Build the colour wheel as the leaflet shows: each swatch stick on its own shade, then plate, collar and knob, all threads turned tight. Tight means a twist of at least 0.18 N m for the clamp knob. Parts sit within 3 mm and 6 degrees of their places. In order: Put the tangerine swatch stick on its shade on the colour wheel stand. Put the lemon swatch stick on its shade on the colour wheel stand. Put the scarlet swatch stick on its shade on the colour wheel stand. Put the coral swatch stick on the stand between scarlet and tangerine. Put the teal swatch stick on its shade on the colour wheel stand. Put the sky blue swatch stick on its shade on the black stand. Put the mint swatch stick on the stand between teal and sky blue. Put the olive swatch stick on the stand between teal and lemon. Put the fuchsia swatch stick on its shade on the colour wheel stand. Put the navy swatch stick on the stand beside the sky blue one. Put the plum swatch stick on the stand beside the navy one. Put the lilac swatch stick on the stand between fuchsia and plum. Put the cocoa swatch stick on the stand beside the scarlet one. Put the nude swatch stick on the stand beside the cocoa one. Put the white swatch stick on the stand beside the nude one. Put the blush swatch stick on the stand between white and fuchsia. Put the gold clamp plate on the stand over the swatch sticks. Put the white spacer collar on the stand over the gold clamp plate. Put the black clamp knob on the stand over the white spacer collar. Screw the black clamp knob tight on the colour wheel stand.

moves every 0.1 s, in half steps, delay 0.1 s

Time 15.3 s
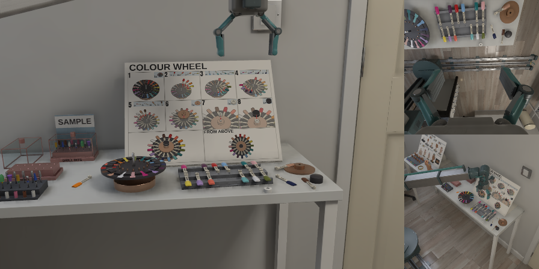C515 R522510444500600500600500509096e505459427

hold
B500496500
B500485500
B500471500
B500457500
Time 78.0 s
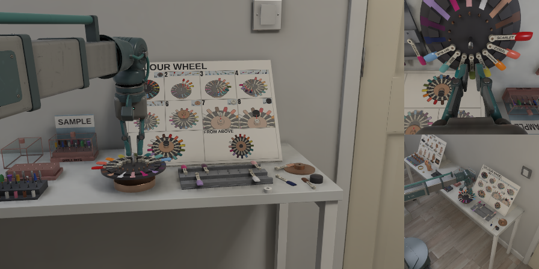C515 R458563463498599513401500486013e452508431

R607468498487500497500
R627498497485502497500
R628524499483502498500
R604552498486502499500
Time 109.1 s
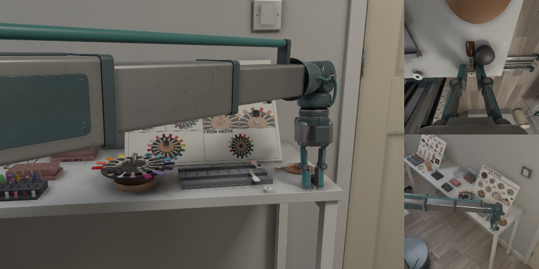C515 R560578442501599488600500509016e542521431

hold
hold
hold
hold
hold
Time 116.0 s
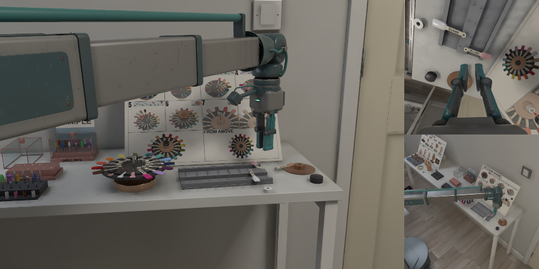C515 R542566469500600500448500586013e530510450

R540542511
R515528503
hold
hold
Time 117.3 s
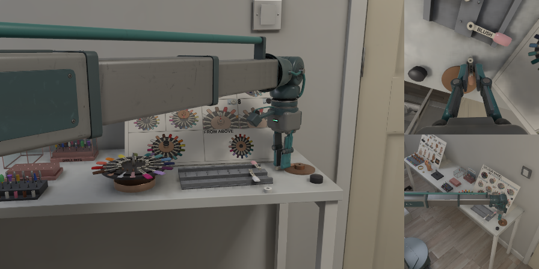C515 R549577472500600500448500586013e534520452

hold
R500502500501500502494
hold
hold
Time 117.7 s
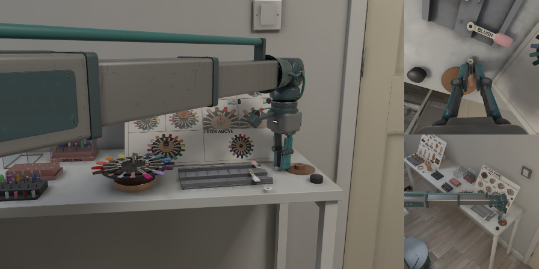C515 R549578472500600500449500586009e534520452

R500502500
R500502500500500500497
hold
hold
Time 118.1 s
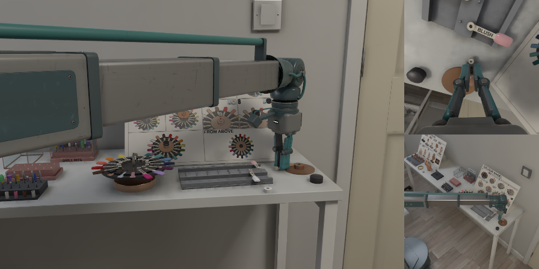C515 R549578472500600500448500586006e534520452

hold
R500490500
R494478499500502500500
R475458492500514500500
R450446484500528500500
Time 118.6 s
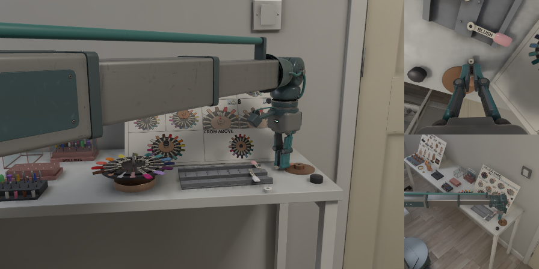C515 R549576472500600500449500586006e533517451

R418440472500550497500
R390442463500570497500
R369448457500590497500
R362452455500604497500
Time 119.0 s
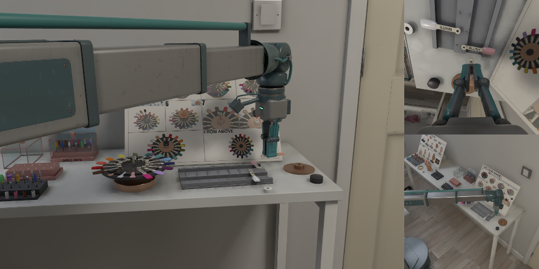C515 R535566467501600500476500597006e518509446

R361456453499614496500
R364462454499620496500
R372466457499620496500
R381470458497616497500
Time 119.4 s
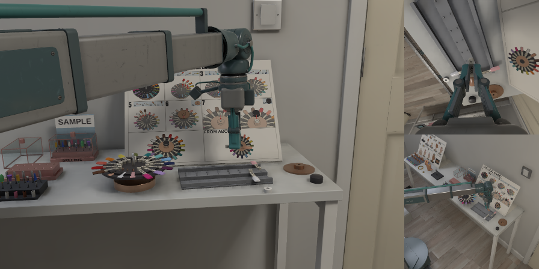C515 R513559460504600499538500592006e496503438

R387472460496612498500
R386474461496612498500
R379476459496616498500
R372478457496620498500
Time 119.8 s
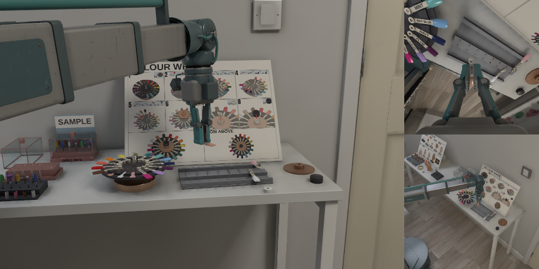C515 R494555454503600495586500551006e479500433

R362482455496622501500
R357488451496620501500
R356502450496612501500
R360518452496600501500
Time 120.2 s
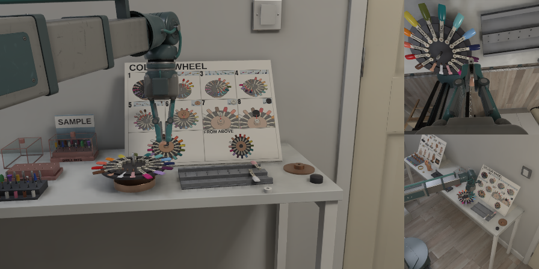C515 R471552446499600492599500486006e461498427

R386542461497580503500
R415558472497560503500
R450560484500538503500
R475550492500522503500
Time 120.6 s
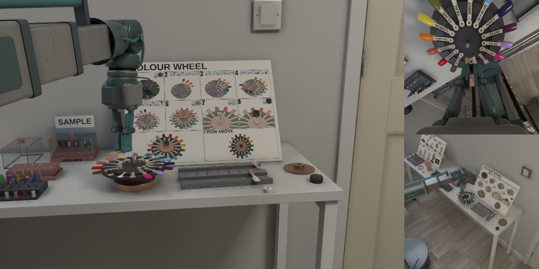C515 R454557441495600491585499448006e450503422

R490530498
hold
R500504500
hold
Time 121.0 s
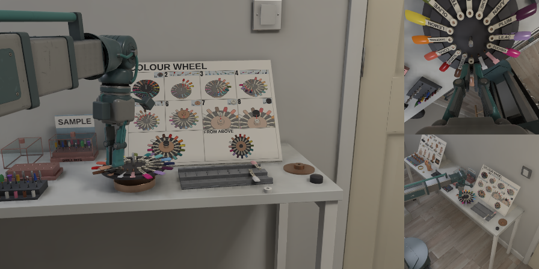C515 R451564440494599492580500440006e448508420

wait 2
R503506500
R503512500
R503516500
R500514500
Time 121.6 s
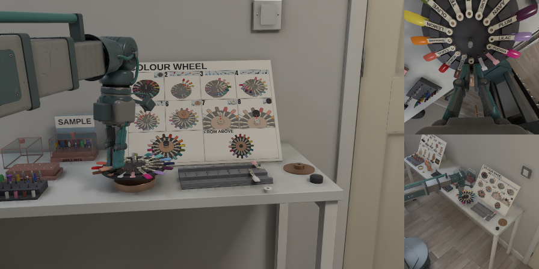C515 R451564440493599492580500440006e448509420

R500510500
R500506500500500500507
hold
R500502500
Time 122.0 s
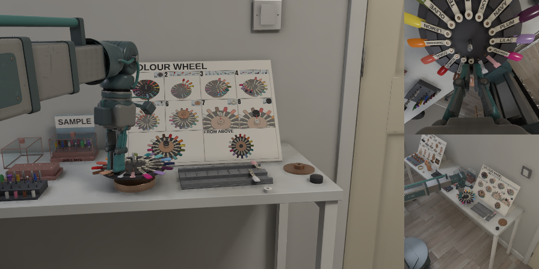C515 R452566440493599492580500440006e448510420

hold
hold
hold
hold
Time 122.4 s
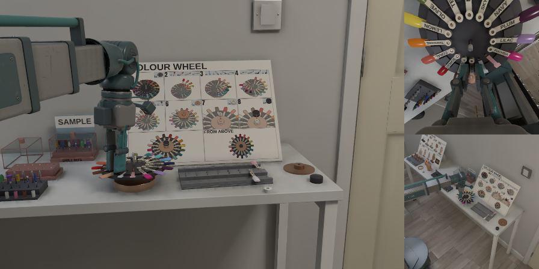C515 R451566440493599492580500440013e448510420

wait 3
R502490499
R504476499499498498500
R524454504500494500500
R549440509502488499500
R589444518503478497500
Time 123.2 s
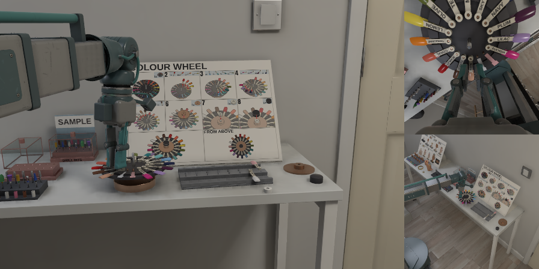C515 R452563440494599492581500441013e449508421

R620460523503468497500
R644480527503460497500
R655496528506454498500
R654506527506452498500
